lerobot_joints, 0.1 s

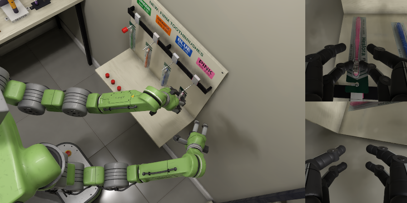R joints 36 14 60 53 86 -121 -6, 635 -388 261, 67 38 -64, 56 32 77, 36, tips 18 -26 147, 18 26 146, -18 26 147, -18 -26 147. L joints -45 51 36 34 11 -108 -19, 648 -233 292, 62 -5 -78, 5 100 -3, 36, tips 18 26 147, 18 -26 147, -18 -11 146, -18 13 147. Torso joints 739. Base. Camera 176 -468 1389, 32 24 -92, 76 -64 10
{"right_j1.pos": 36.4, "right_j2.pos": 13.6, "right_j3.pos": 60.4, "right_j4.pos": 52.8, "right_j5.pos": 86.3, "right_j6.pos": -120.7, "right_j7.pos": -6.4, "right_grip.pos": 29, "right_thumb_x.pos": 18.5, "right_thumb_y.pos": -26.0, "right_thumb_z.pos": 146.7, "right_index_x.pos": 18.4, "right_index_y.pos": 26.2, "right_index_z.pos": 146.5, "right_middle_x.pos": -18.4, "right_middle_y.pos": 26.3, "right_middle_z.pos": 146.7, "right_ring_x.pos": -18.4, "right_ring_y.pos": -26.5, "right_ring_z.pos": 146.8, "left_j1.pos": -45.4, "left_j2.pos": 51.2, "left_j3.pos": 35.7, "left_j4.pos": 33.6, "left_j5.pos": 10.9, "left_j6.pos": -108.3, "left_j7.pos": -18.6, "left_grip.pos": 29, "left_thumb_x.pos": 18.4, "left_thumb_y.pos": 26.3, "left_thumb_z.pos": 146.8, "left_index_x.pos": 18.4, "left_index_y.pos": -26.1, "left_index_z.pos": 146.6, "left_middle_x.pos": -18.4, "left_middle_y.pos": -11.1, "left_middle_z.pos": 146.4, "left_ring_x.pos": -18.4, "left_ring_y.pos": 12.6, "left_ring_z.pos": 147.3, "t1.pos": 739.0, "forward.pos": 0.0, "left.pos": 0.0, "turn_left.pos": 0.0}

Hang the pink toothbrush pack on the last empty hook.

{"right_j1.pos": 36.4, "right_j2.pos": 13.6, "right_j3.pos": 60.5, "right_j4.pos": 52.8, "right_j5.pos": 86.3, "right_j6.pos": -120.7, "right_j7.pos": -6.4, "right_grip.pos": 29, "right_thumb_x.pos": 18.4, "right_thumb_y.pos": -25.9, "right_thumb_z.pos": 146.7, "right_index_x.pos": 18.4, "right_index_y.pos": 26.1, "right_index_z.pos": 146.5, "right_middle_x.pos": -18.4, "right_middle_y.pos": 26.0, "right_middle_z.pos": 146.6, "right_ring_x.pos": -18.4, "right_ring_y.pos": -27.0, "right_ring_z.pos": 146.5, "left_j1.pos": -44.3, "left_j2.pos": 55.1, "left_j3.pos": 32.3, "left_j4.pos": 31.3, "left_j5.pos": 10.0, "left_j6.pos": -105.2, "left_j7.pos": -20.2, "left_grip.pos": 29, "left_thumb_x.pos": 18.4, "left_thumb_y.pos": 25.7, "left_thumb_z.pos": 147.0, "left_index_x.pos": 18.4, "left_index_y.pos": -26.3, "left_index_z.pos": 146.7, "left_middle_x.pos": -18.4, "left_middle_y.pos": 1.5, "left_middle_z.pos": 140.8, "left_ring_x.pos": -18.4, "left_ring_y.pos": -2.0, "left_ring_z.pos": 141.4, "t1.pos": 739.0, "forward.pos": 0.0, "left.pos": 0.0, "turn_left.pos": 0.0}
